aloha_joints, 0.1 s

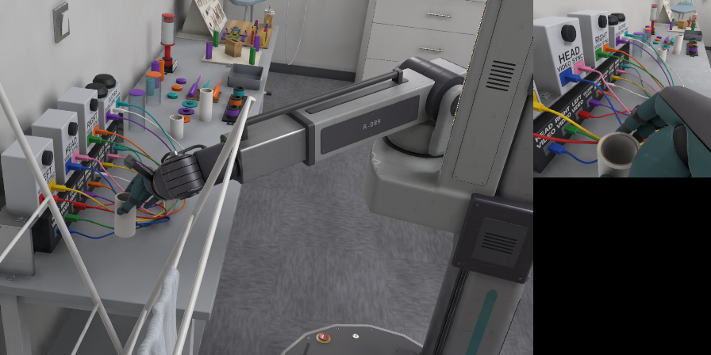R joints -49 80 127 -54 -81 145, 603 372 174, 60 12 -79, 26 -96 5, 36, tips 16 21 122, 21 73 123, 3 71 124, -12 67 120, -28 69 108. Torso joints 701. Base. Camera 51 1366 874, 22 -85 -48, -95 -30 10
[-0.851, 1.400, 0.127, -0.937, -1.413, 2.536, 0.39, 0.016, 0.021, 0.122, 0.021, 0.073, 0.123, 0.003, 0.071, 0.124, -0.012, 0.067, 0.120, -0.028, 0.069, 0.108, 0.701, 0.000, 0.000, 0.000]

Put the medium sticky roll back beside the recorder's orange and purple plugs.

[-0.798, 1.406, 0.095, -0.949, -1.408, 2.512, 0.23, 0.015, 0.032, 0.120, 0.021, 0.072, 0.122, 0.004, 0.059, 0.121, -0.012, 0.068, 0.120, -0.028, 0.068, 0.108, 0.701, 0.000, 0.000, 0.000]
